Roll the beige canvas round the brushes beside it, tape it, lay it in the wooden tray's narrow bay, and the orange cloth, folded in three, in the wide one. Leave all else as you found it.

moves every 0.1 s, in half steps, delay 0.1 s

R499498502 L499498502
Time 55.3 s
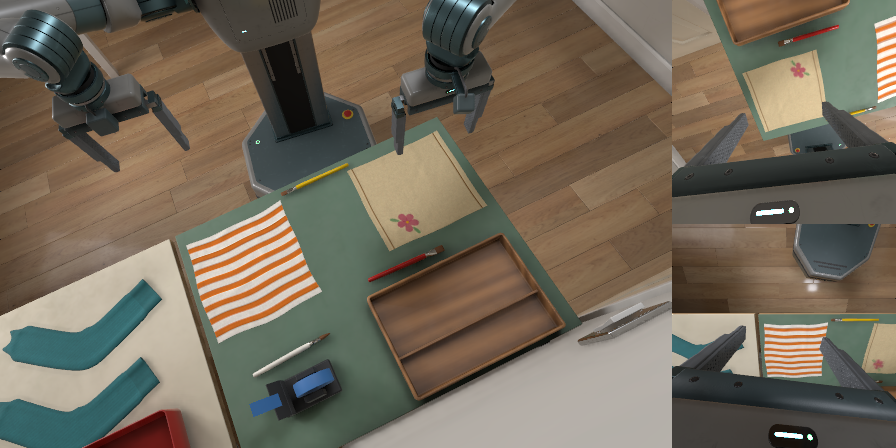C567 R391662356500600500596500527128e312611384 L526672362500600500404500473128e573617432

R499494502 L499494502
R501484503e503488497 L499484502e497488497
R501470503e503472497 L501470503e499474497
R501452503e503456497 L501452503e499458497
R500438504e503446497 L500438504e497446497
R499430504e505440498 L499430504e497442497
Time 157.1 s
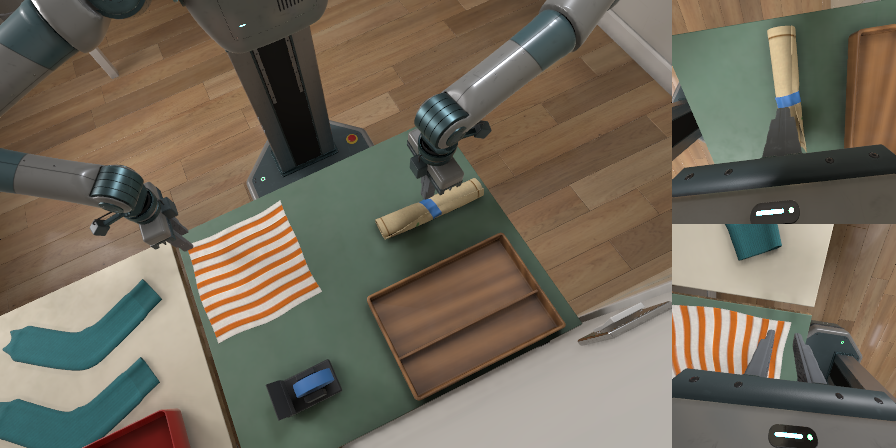C567 R384723336501600500458500591032e303634355 L526715354500600499542499409000e590626406

hold
hold
L505524498500504500510
L510550494502510501513
L513572493502510501500
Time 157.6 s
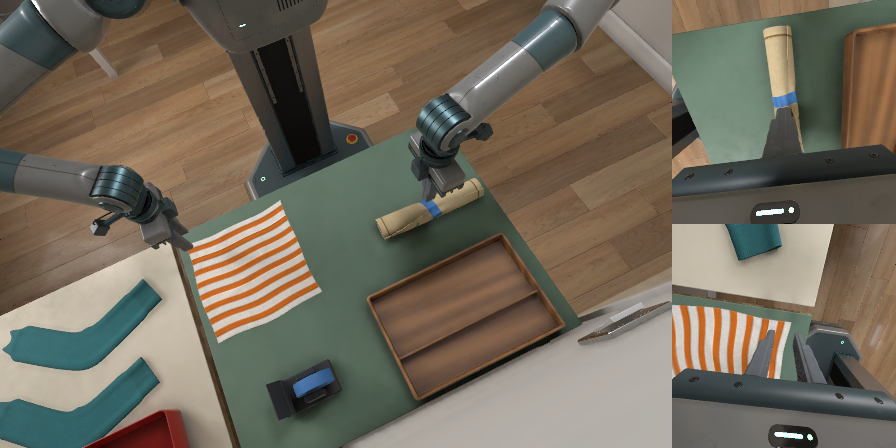C567 R384723336501600500458500591032e303634355 L527715352500600499542499409008e590626406

L511578492502510501500
L508568498500506500500
L503552504
L497530514
L491514525
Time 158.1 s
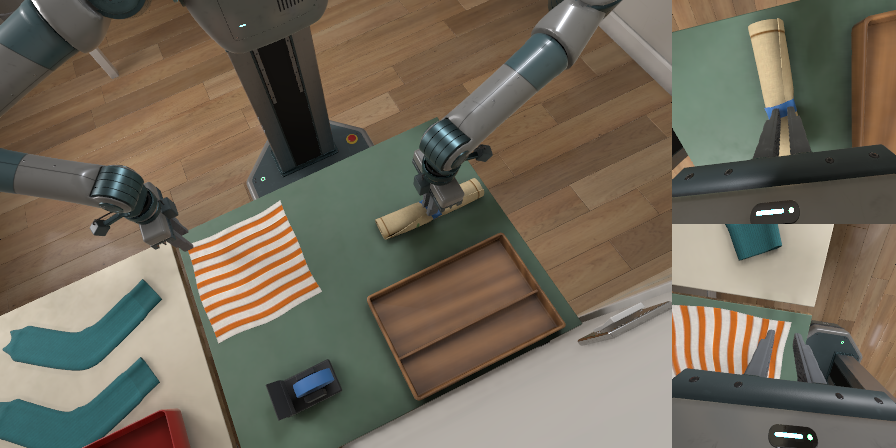C567 R384723336501600500458500591032e303634355 L529728351500600500537500407013e588634405

L488504534
L486502538
L486502542
L485502544e508500511
L485502544
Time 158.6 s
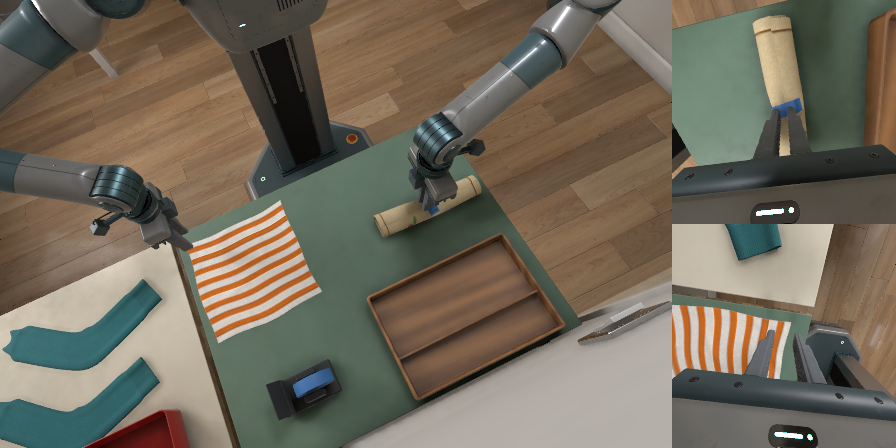C567 R383723336501600500458500591032e303634355 L526730356500600500536500407012e589636407

L487500541
L490500531
L496496520
L500476509
L501454503500500500523
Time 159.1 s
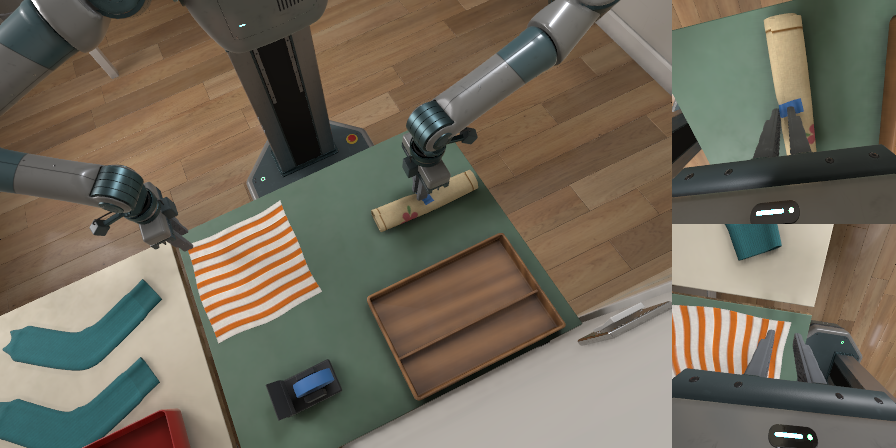C567 R383723336501600500458500591032e303634355 L524730363500600500536500407013e590636409

L504444493
L507448483500500500540
L511462476500500500530
L514472471
L511482476
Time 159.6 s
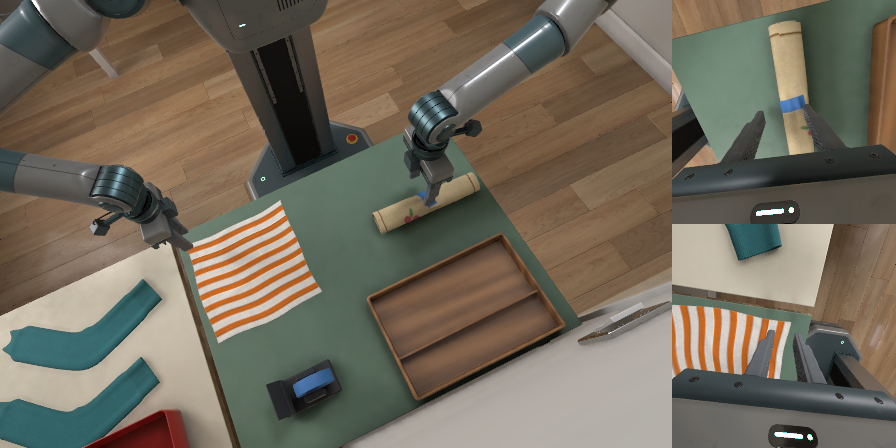C567 R384723336501600500458500591032e303634355 L525722361500600500536500407066e591631409

hold
hold
hold
hold
L503524495500498500505
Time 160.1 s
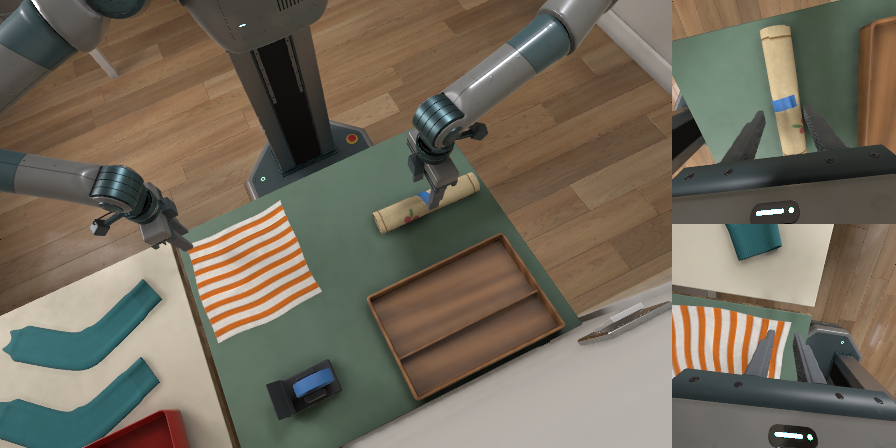C567 R384723336501600500458500591032e303634355 L526720358500600500536500407066e591629408

L506548490
L505568491
L503570495500498500500e487536490
L501556498
L502538501
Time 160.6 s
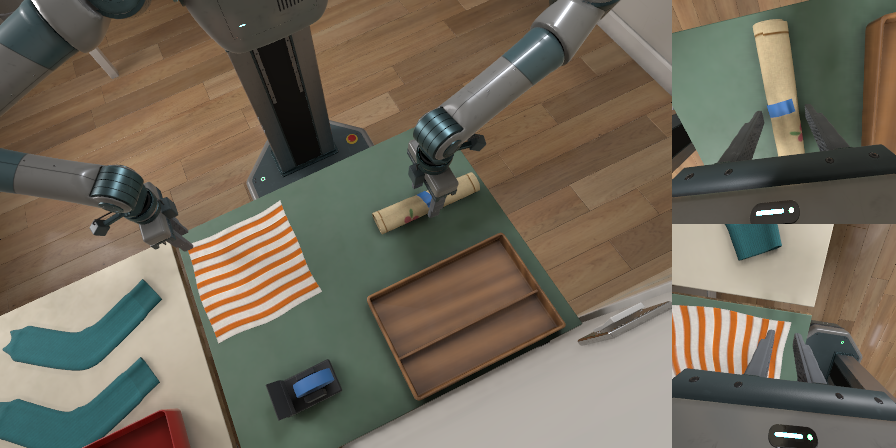C567 R384723336500600500458500591032e303634355 L526728356500600500537500407071e589634407

L501520503
hold
hold
L499500502500500500486
hold
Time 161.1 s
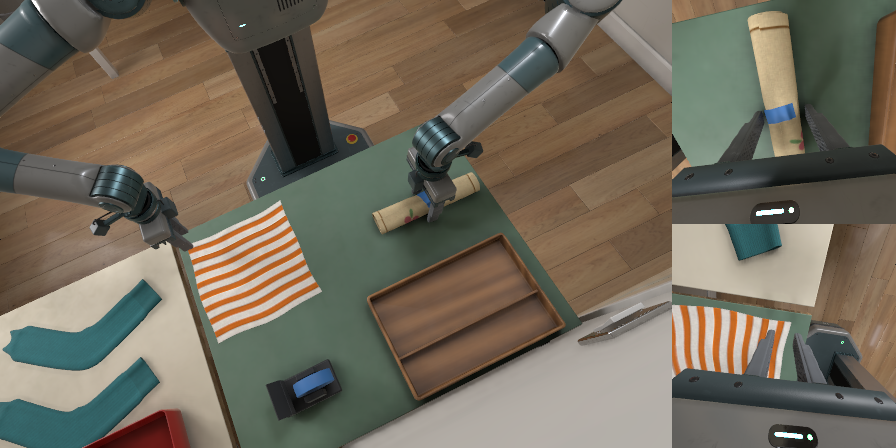C567 R384723336501600500458500591032e303634355 L526733356500600500538500407071e588637406

hold
hold
L501498503500500500486
hold
hold
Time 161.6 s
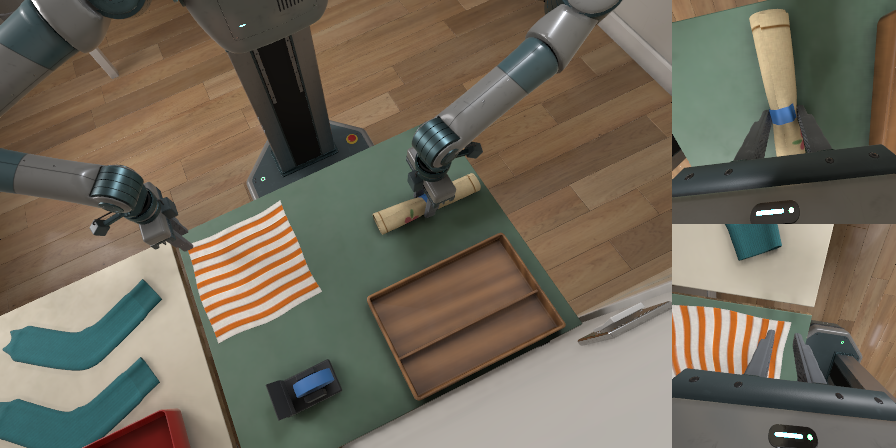C567 R384723336501600500458500591032e303634355 L526733356500600500538500407043e588637406

hold
hold
L501500503499500502496
hold
L501500503500500500496
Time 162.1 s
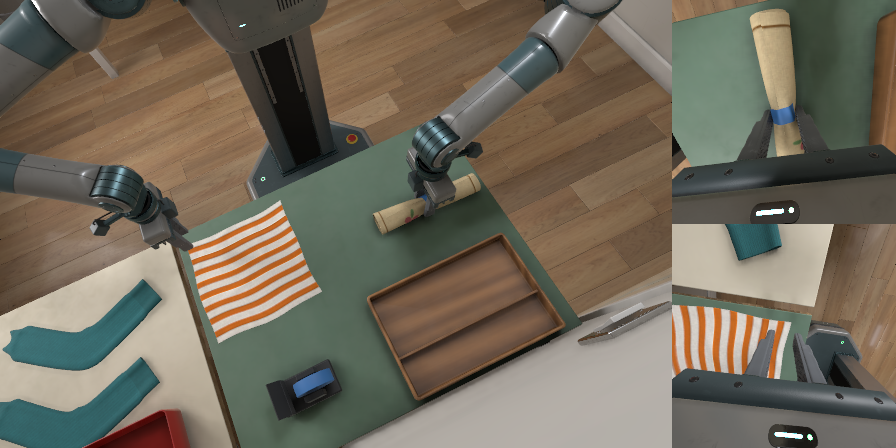C567 R384723336501600500458500591032e303634355 L526733356500600500538500407039e588637406

L501498503500500500500
L501498503500500500496
hold
L501498503500500500496
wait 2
L502494501
L502492501
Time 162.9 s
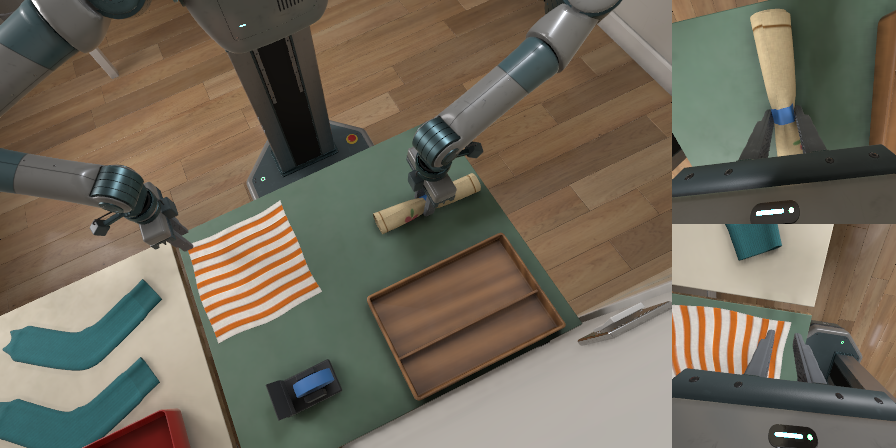C567 R384723336501600500458500591032e303634355 L526733356500600500538500407036e588637406

L502488501
L501490503
L501492503
hold
hold
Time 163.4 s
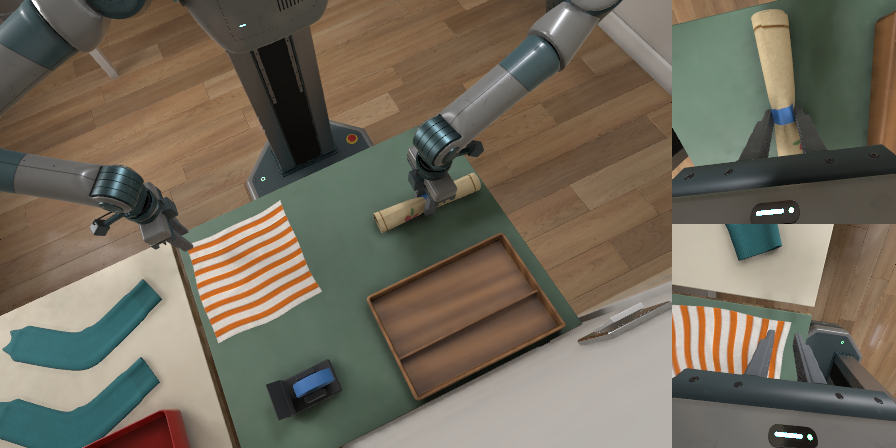C567 R384723336501600500458500591032e303634355 L526732356500600500538500407036e589636407

hold
hold
L501498503500500500504
hold
hold
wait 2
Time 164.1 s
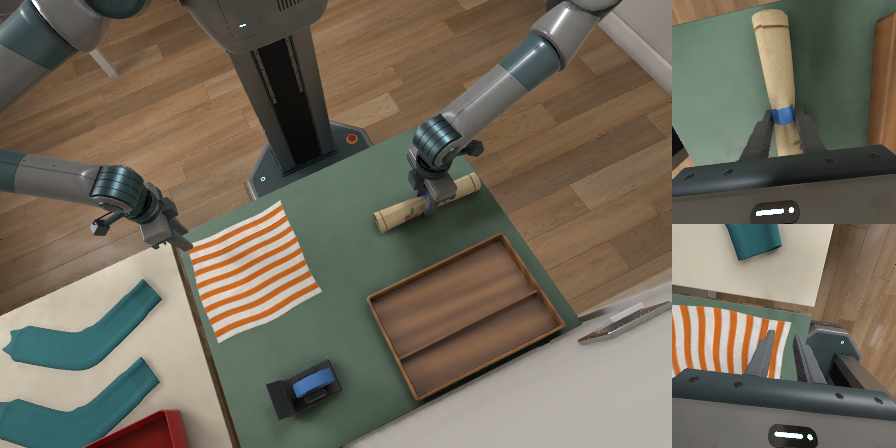C567 R384723336501600500458500591032e303634355 L526732356500600500538500407036e589636407

hold
hold
hold
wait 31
L500492500
L500486500
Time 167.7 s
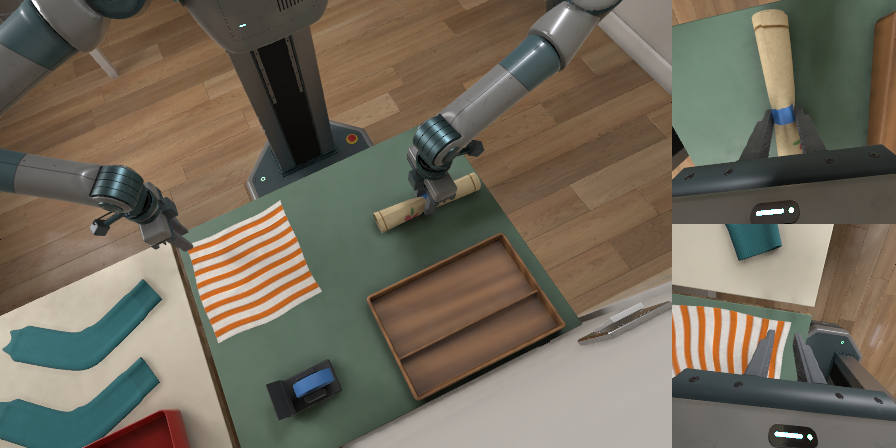C567 R384723336501600500458500591032e303634355 L526732356500600500538500407036e589636407

L500482500
L501480503
L501480503
L500480504
hold
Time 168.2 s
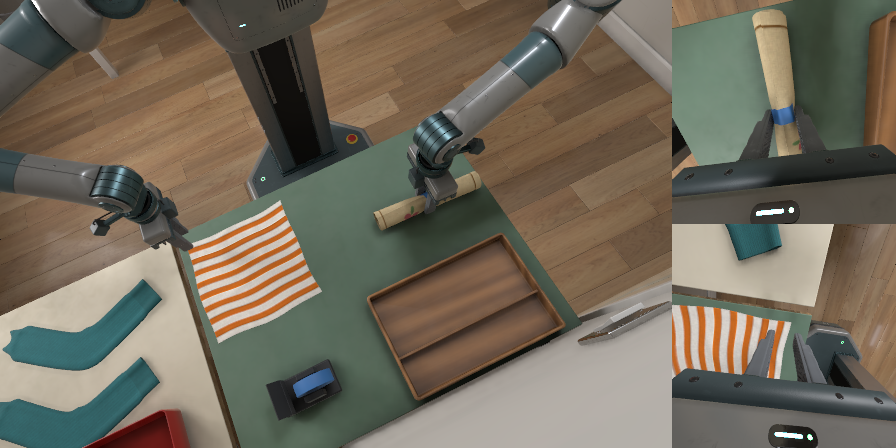C567 R384723336501600500458500591032e303634355 L526729356500600500538500407036e589634407

hold
hold
hold
L502498501
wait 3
L501470498
